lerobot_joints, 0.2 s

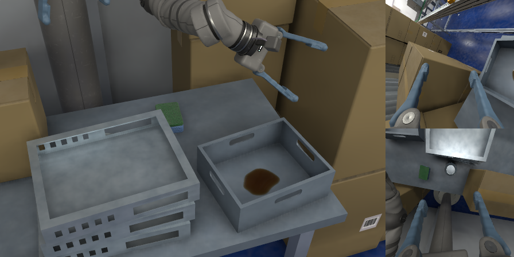R joints 109 39 -91 122 -108 112 -133, 397 -124 364, 0 0 -100, 0 -100 0, 124. L joints 48 -15 -8 62 -25 -105 28, 747 234 238, 46 71 -53, 5 -61 -79, 110. Camera 1221 -468 797, -58 47 -67, 63 78 0
{"right_j1.pos": 108.9, "right_j2.pos": 39.5, "right_j3.pos": -90.9, "right_j4.pos": 122.1, "right_j5.pos": -108.1, "right_j6.pos": 111.7, "right_j7.pos": -133.5, "right_grip.pos": 100, "left_j1.pos": 47.7, "left_j2.pos": -15.1, "left_j3.pos": -7.9, "left_j4.pos": 61.5, "left_j5.pos": -25.3, "left_j6.pos": -104.8, "left_j7.pos": 27.8, "left_grip.pos": 89}

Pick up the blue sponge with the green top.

{"right_j1.pos": 108.9, "right_j2.pos": 39.4, "right_j3.pos": -90.9, "right_j4.pos": 122.2, "right_j5.pos": -108.1, "right_j6.pos": 111.8, "right_j7.pos": -133.4, "right_grip.pos": 100, "left_j1.pos": 34.8, "left_j2.pos": -11.5, "left_j3.pos": -16.1, "left_j4.pos": 76.7, "left_j5.pos": -26.3, "left_j6.pos": -96.9, "left_j7.pos": 30.4, "left_grip.pos": 85}
